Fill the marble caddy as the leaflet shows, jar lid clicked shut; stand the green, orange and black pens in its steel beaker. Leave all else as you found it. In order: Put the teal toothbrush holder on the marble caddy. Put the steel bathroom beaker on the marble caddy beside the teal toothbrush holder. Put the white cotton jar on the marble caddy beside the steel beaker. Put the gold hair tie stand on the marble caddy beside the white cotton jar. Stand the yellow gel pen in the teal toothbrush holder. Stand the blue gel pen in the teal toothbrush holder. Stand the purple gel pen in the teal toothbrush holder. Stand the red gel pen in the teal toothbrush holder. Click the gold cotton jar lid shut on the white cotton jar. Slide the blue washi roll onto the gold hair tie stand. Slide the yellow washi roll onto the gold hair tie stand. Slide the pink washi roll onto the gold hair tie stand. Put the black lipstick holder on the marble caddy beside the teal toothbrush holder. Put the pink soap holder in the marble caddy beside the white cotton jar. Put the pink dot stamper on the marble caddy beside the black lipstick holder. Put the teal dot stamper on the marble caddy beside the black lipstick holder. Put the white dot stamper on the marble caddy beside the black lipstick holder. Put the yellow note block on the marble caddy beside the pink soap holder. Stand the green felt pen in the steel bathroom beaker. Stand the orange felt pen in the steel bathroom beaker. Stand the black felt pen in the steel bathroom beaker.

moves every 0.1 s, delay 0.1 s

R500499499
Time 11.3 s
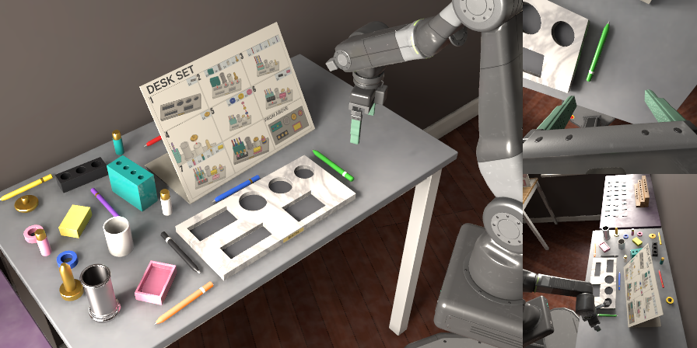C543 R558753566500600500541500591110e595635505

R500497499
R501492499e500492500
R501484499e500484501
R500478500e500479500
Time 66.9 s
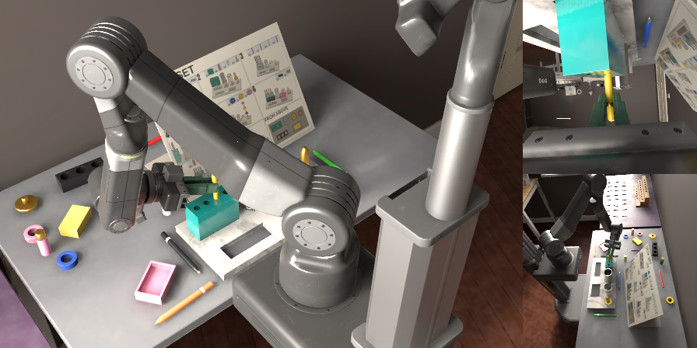C543 R472751516587533538460500592010e439644475

hold
R501499500500500500510
hold
hold
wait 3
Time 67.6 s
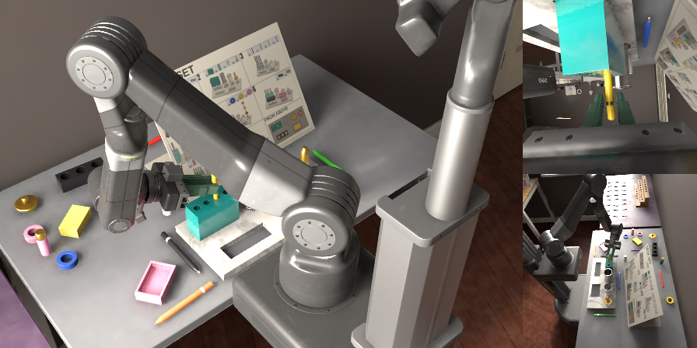C543 R472751516587533538460500592020e439644475

R499498498
R493496496
R485492492499500502500
R478488489497500504500
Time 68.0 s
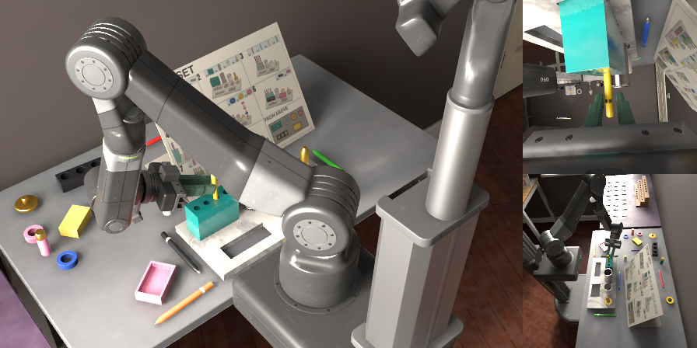C543 R468749514586534538460500592020e439643473

R479483492496499506500
R488480500495499507500
R499485514492499510500
R505496531489499515500
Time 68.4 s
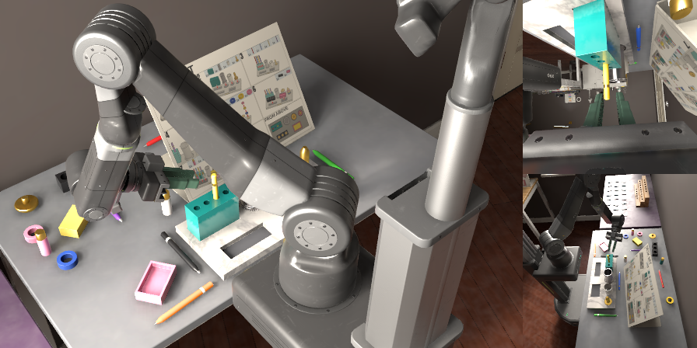C543 R462742515581547535459503591020e447633471

R508505544486498519503
R508512550484498522500
R510515550482497524500
R512516547482497525500
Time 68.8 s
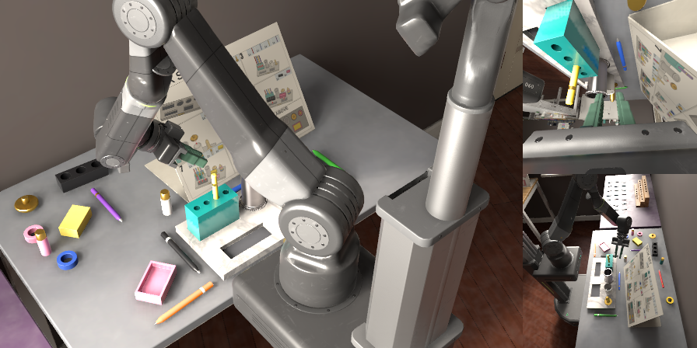C543 R465747535561576522454511588020e463625487

R517515540483497525500
R522515532484497523500
R527514524486498521500
R530513516487498519500
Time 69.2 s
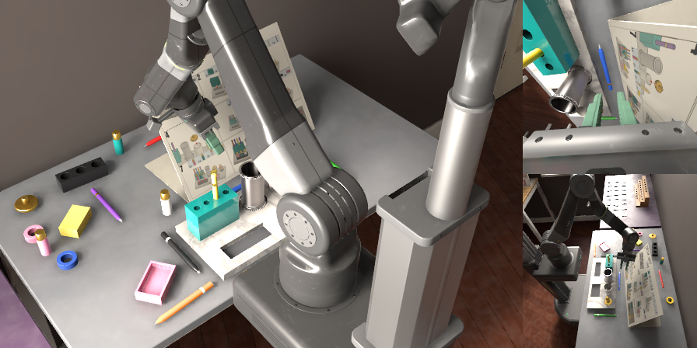C543 R474754550530595502447515583023e478622501

R532513510488498517500
R532515507489498515500
R529519504490498513500
R523523502492499511500
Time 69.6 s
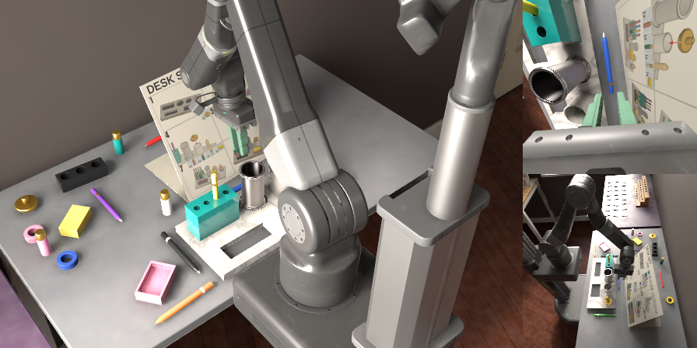C543 R488761553507599486441516579023e491624513

R514521501494499508500
R507516500496499505500
R502509499498500503500
hold
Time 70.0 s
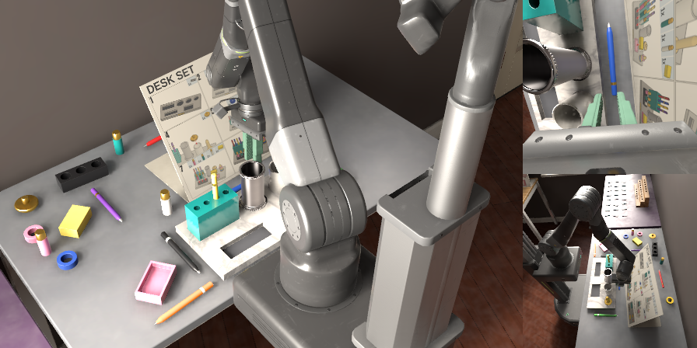C543 R492768554498598479439516578023e494630521

R500500498
hold
R500500499
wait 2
R499500499
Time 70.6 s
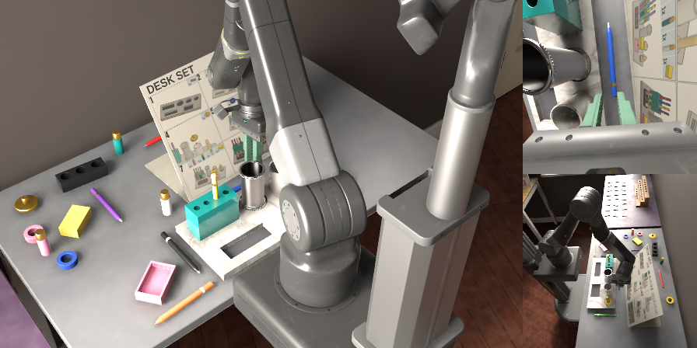C543 R492769554498598479439516578023e494630521

hold
hold
hold
R501507498
R501515498
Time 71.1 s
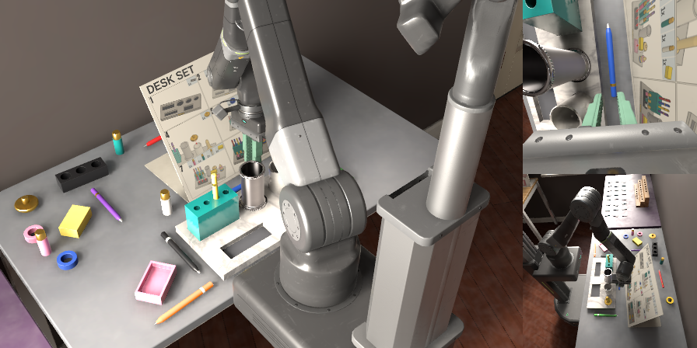C543 R491769554498598479439516578023e493631522

R501522499
R501525499
R501521499
R500514499501500500477
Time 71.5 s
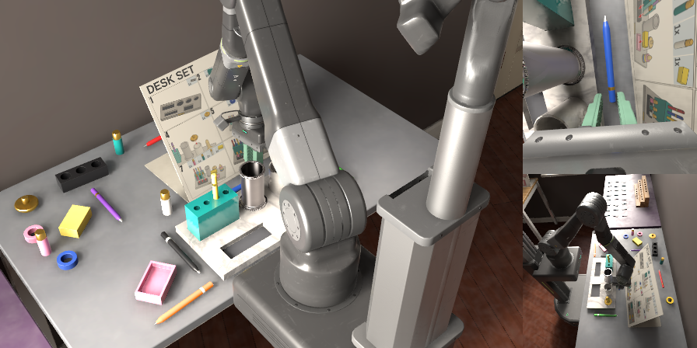C543 R492779554498598479439516578023e491638528

R500508499
R500504499
hold
hold
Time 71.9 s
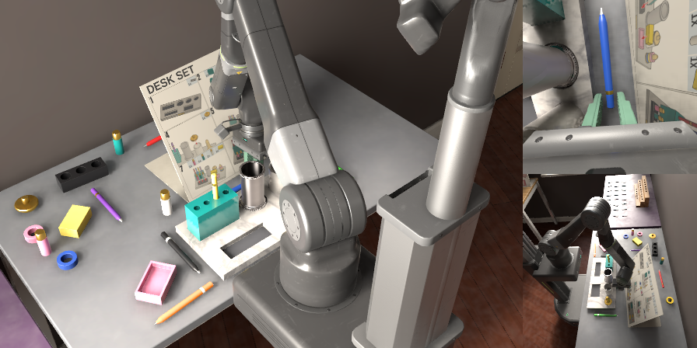C543 R492783554498598480439515578016e491640529

hold
hold
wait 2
R500492499
R500484499
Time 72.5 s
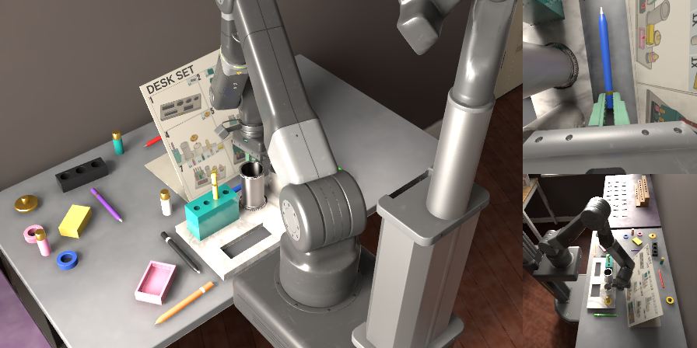C543 R492782554498598479439515578010e491639529

R500471498
R498460496
R495450491
R492445487500500499500
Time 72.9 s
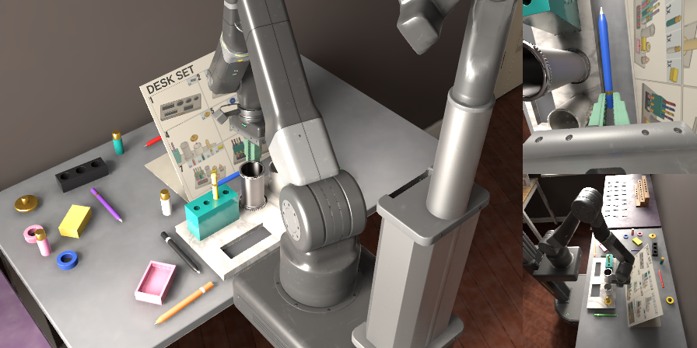C543 R491765552498598480439515578010e494627518

R490445483504500494500
R489448480508500489500
R489455479512499485500
R489461479514499482500
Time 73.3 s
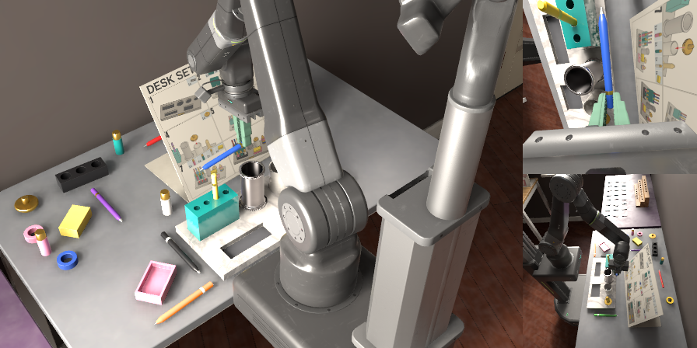C543 R486743544513599491441515579010e495612495

R489465479515500480500
R489467479516500479500
R488468478518500478500
R487468476519500476500
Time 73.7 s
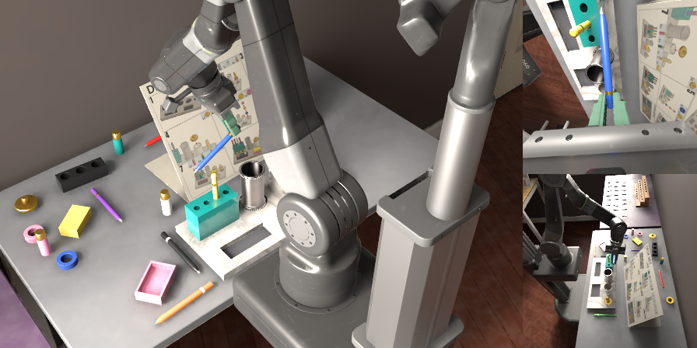C543 R481728535543589515445513583010e492607478

R486469473520500475500
R484470472520500475500
R483475469519500475500
R481483467518501476500
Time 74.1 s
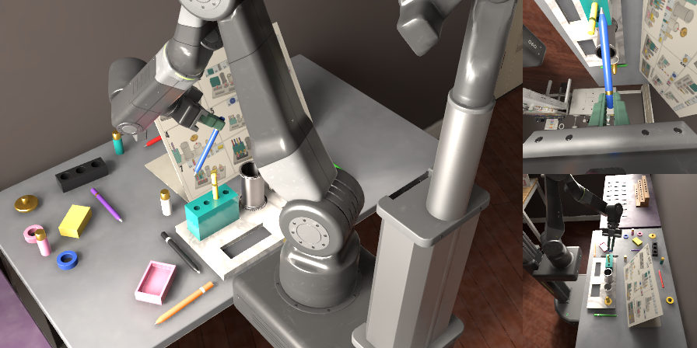C543 R474715523571560538448507585010e480609468

R482500469517501477500
R485517474516501479500
R491527484513501483500
R497529493510501487500
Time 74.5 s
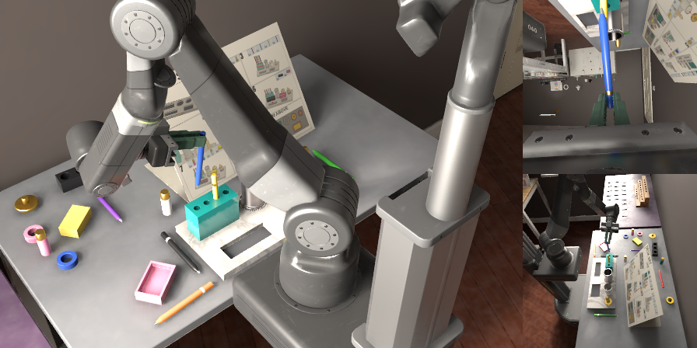C543 R467720512584525548450501587010e455624464

R501523497506500491500
R502516499503500495500
R502507499
hold
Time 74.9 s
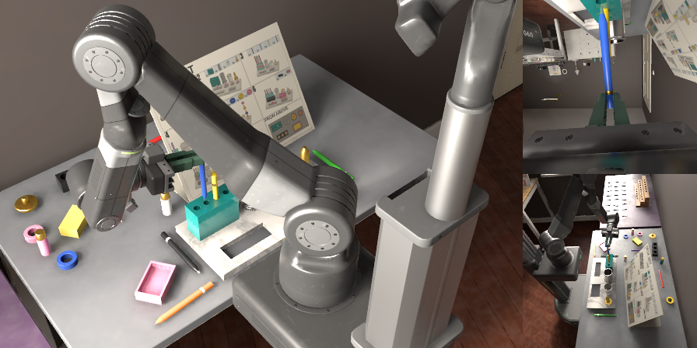C543 R466727511586514549450500587010e445634465

hold
hold
hold
R502500501
hold
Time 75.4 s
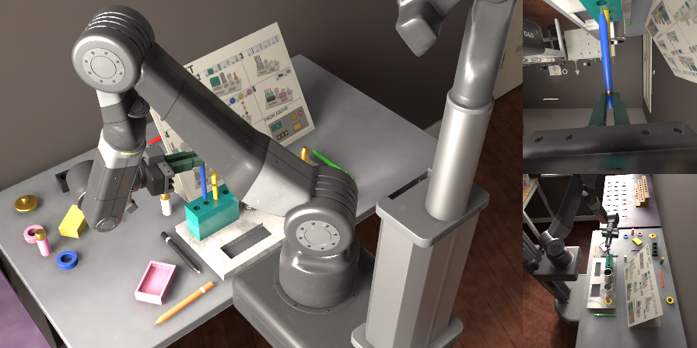C543 R466727511586514549450500587010e445634465

hold
hold
R502505500501500500500
R503512500501500499500
R502518501
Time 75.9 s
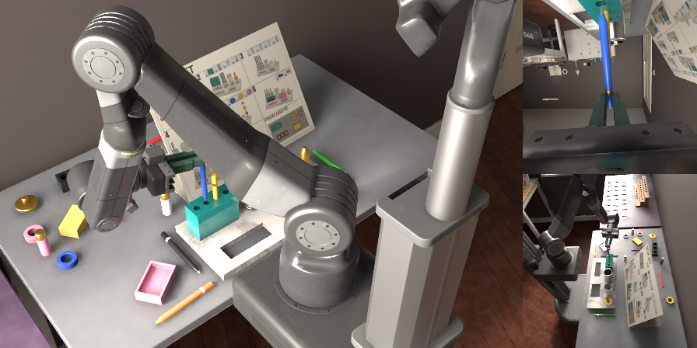C543 R467729511586514549450500587010e443636465

R502521501
R502523500
R501523499
R501521500
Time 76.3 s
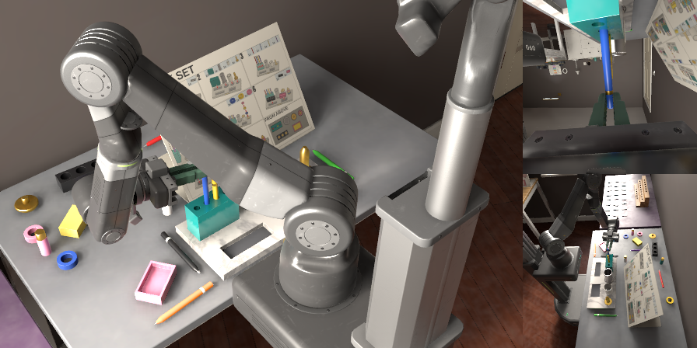C543 R467738512586513549450500587010e436645466

R502518500
R502513500
R501508500
R501504500
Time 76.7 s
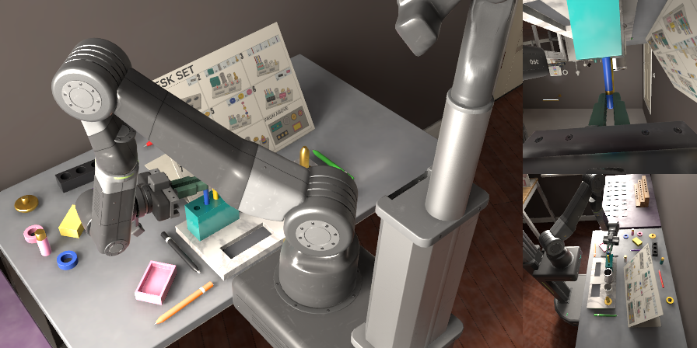C543 R467746512586513549450500587010e433650467

hold
hold
hold
R501499500500500500510
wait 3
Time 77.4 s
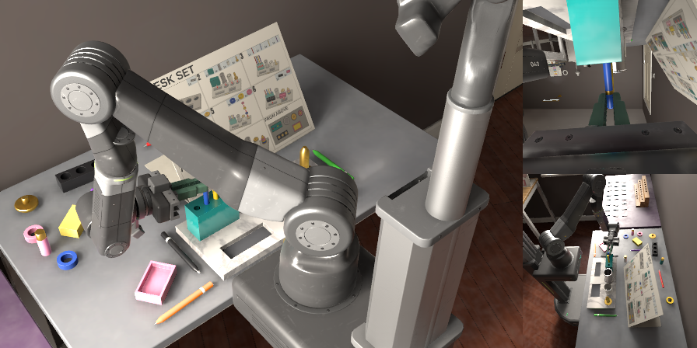C543 R467746512586513549450500587014e433650467

hold
hold
R498499498
R493498495
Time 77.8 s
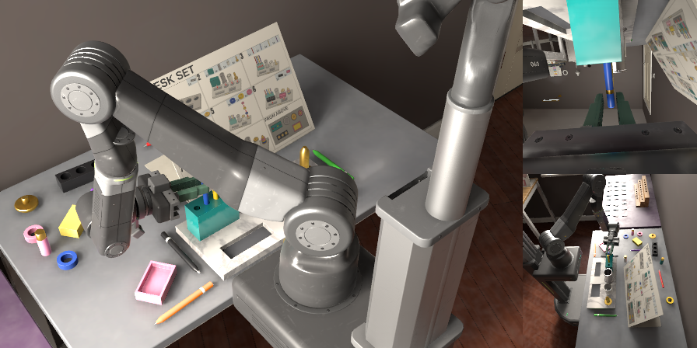C543 R466746511586513549450500587020e433650467

R486495490500501501500
R480491486501503502500
R480483487501506505500
R487471491501510508500
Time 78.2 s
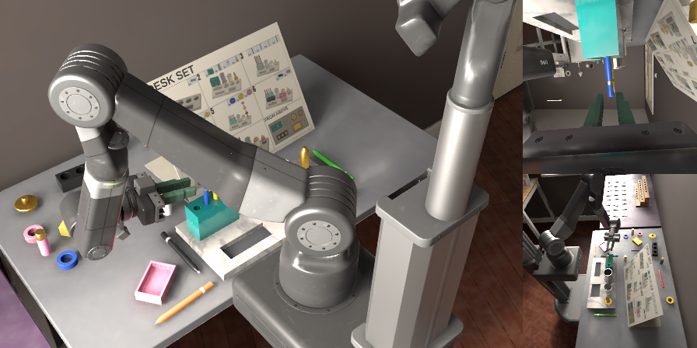C543 R458742506588516545454498589020e434647463

R488470501502514510500
R480480511502516511500
R469493520502518513508
R461504525503522515500
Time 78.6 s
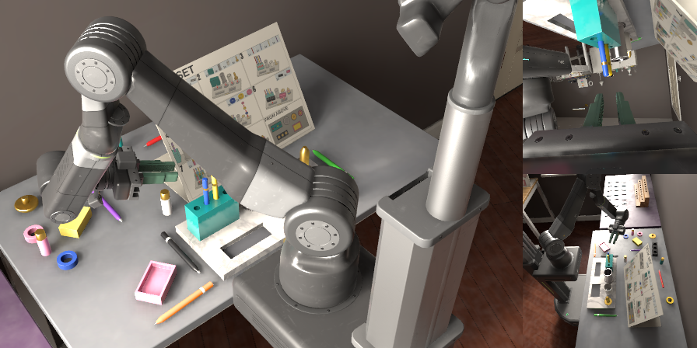C543 R449733510592531525478489597020e441640470

R458511527503525517500
R458515527504525518500
R458517526504525519500
R458518525503526519500
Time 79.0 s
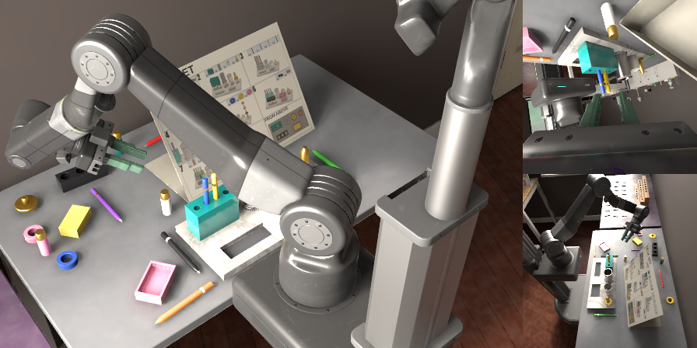C543 R430739522584554493519484597028e439649485

R457521525503526519500
R456525526504525519500
R457530525504525518500
R460536524503524517500
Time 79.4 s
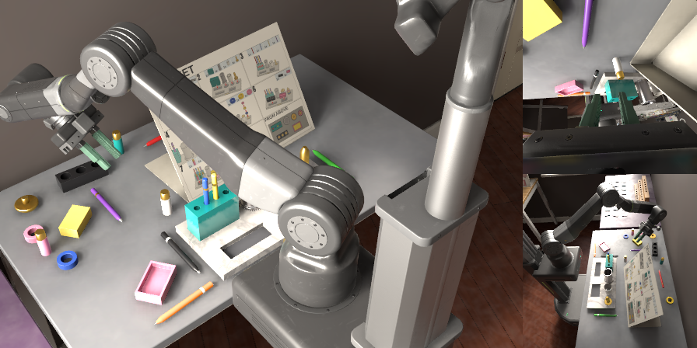C543 R410750533559575468557489581028e438661499

R467538520503520515500
R478536513502515512500
R488530506502510508500
R495522501501506505500
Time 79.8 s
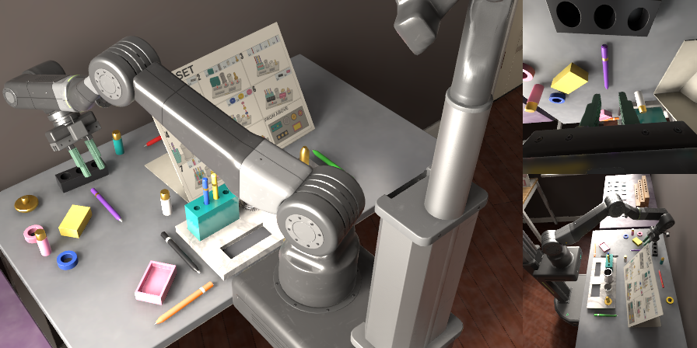C543 R399765540537584459576499565028e437672506

R498512500
hold
hold
hold
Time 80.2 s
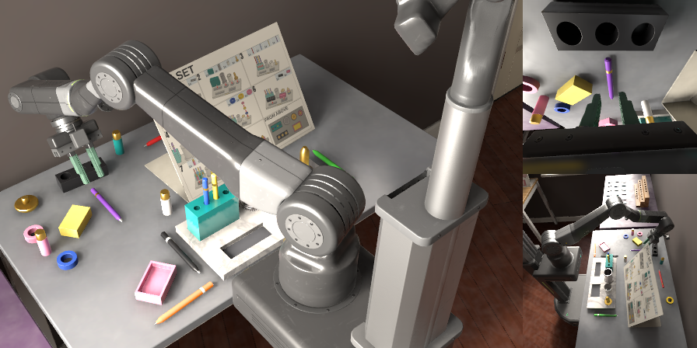C543 R398768540534585459577500564028e437673507

hold
R502507499501501501500
R503516500
R503523500500501500500
R502525500
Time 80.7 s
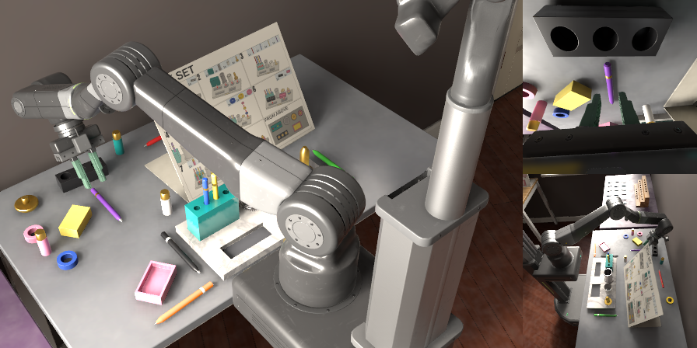C543 R399774540533585459578500563028e437676508

R502521500
R501515500500500501472
R501508499
R501503499
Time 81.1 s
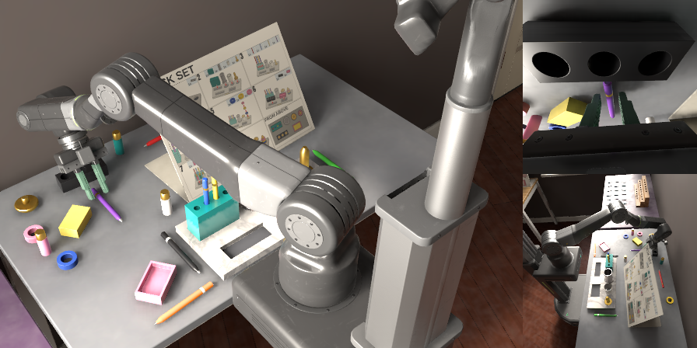C543 R399782540533585459578501563028e436681509

hold
R502500500
hold
hold
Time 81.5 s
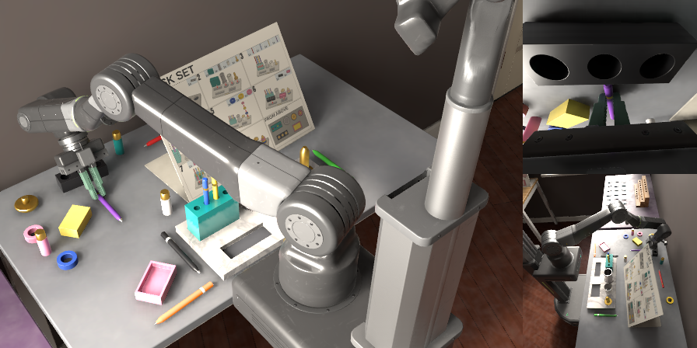C543 R399782540533585459578501563010e436681509

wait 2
R501492500
R501482499
R504467498497497503500
R508455496494494506500
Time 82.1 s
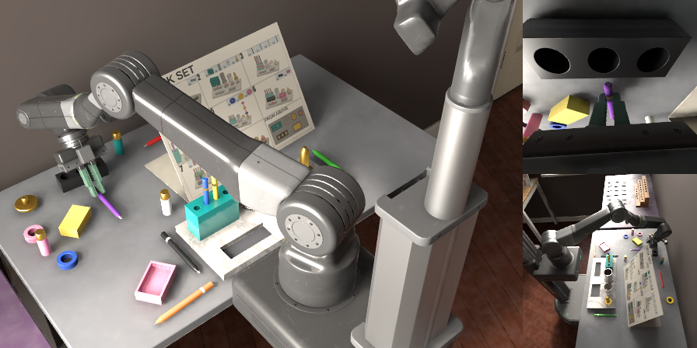C543 R399777539532585458578501563010e437675508

R515445494491491509500
R521440490488489512500
R526440488486487515500
R531441487486485517500
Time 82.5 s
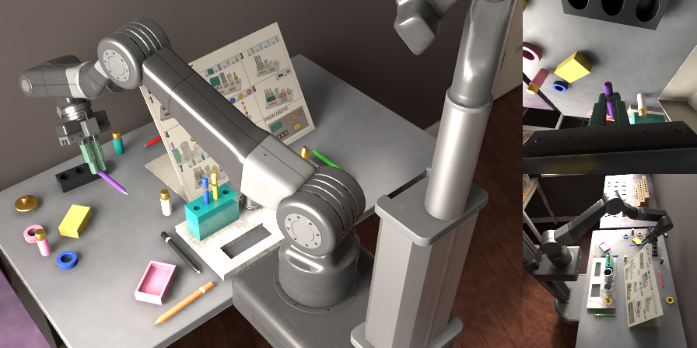C543 R406753536525583450566523572010e448653507

R534443486486485518500
R535444485487485519500
R536446485488486519500
R536448485490488518500
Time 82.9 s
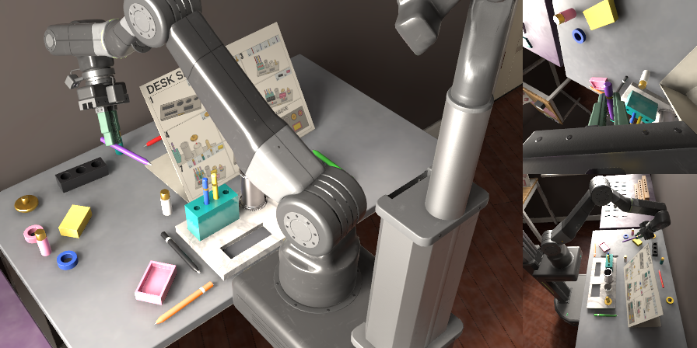C543 R420729530515578439538552576010e464632503

R533456486492490514500
R527465489495493511500
R519477492497495507500
R514487495498497504500
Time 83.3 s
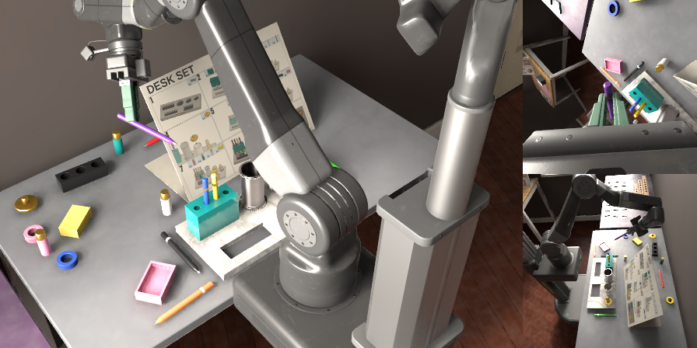C543 R433712525507574434517565574010e476621497

R507495497
hold
R501499499
hold
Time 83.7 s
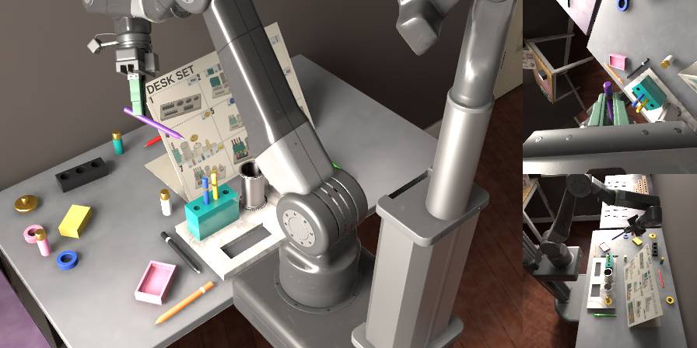C543 R436710524507574433514566574010e478620497

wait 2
B504500500
B517498500
B533497500
B542496500
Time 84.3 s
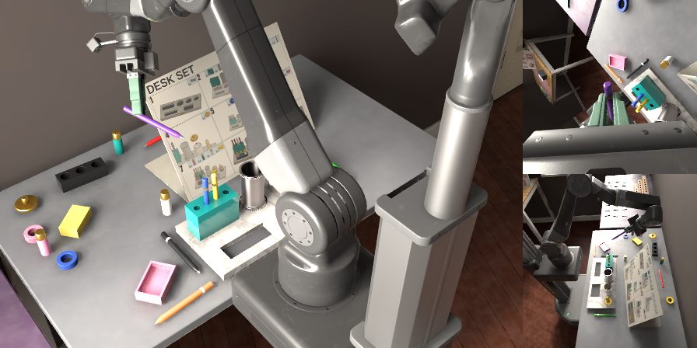C543 R433709527507574433514566574010e474620503

B542496500
B532497500
B515499500
hold
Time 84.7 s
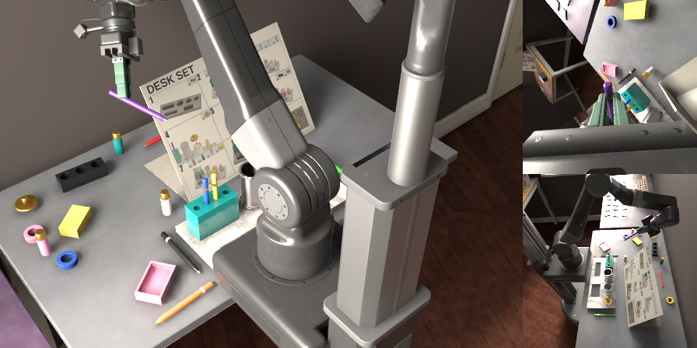C543 R424710542507573432514566573010e467620514

hold
hold
hold
hold
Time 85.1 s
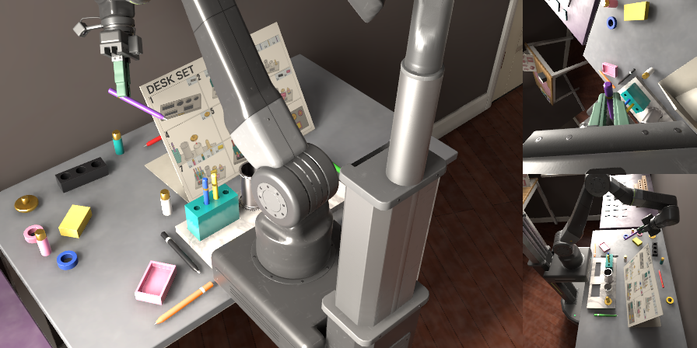C543 R424710541507574433514566574010e467620514

hold
hold
R506496497
R513493495
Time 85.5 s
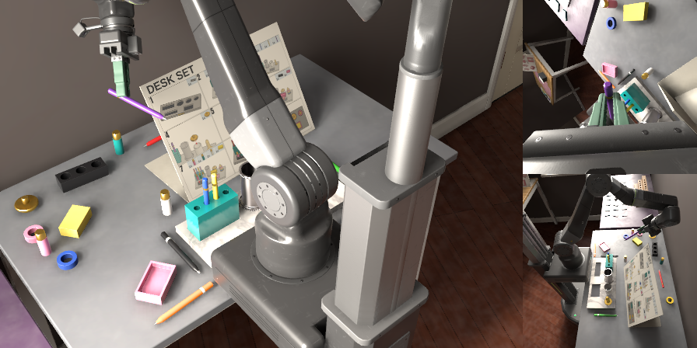C543 R425710541507574433514566574010e467619513

R526492491
R538492487500500501500
R547493483501498505500
R552494481501495511500
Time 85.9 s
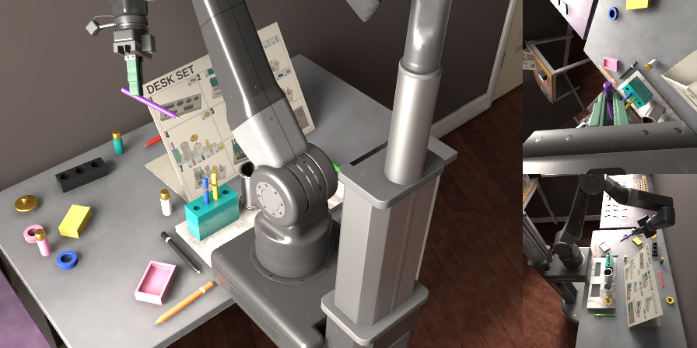C543 R435707537506574433514566574010e474615509

R549496481502492518500
R543498484503490524500
R536501486504489527500
R532504487504489527500
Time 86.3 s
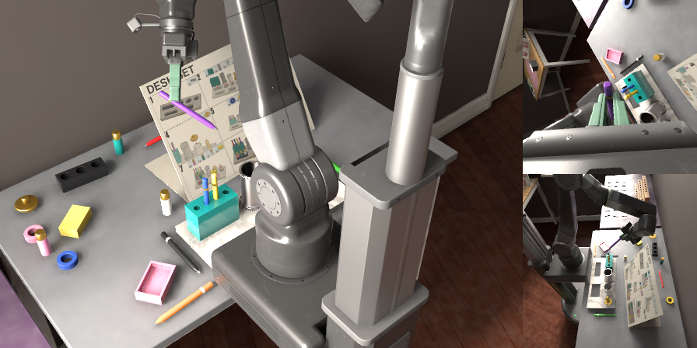C543 R457706529491576435484563576010e493604497

R529507488504489526500
R526510489503489525500
R522513491503490524500
R520517492503490523500
